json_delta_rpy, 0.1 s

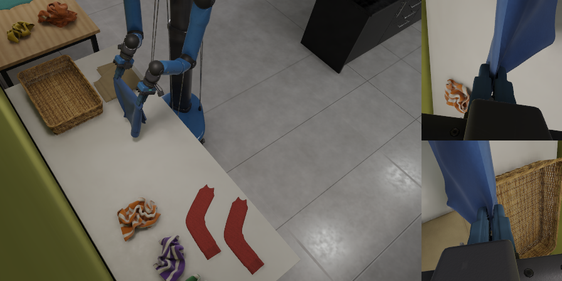R 463 -111 1106, 44 -25 -87, 75 -43 50, 7. L 576 87 1106, 43 -26 -86, -75 43 -50, 8. Base. Camera 1568 777 2554, -54 -15 -83, -38 92 8

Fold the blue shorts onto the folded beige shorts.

{"right": {"grip": 0.05}, "left": {"grip": 0.05}}
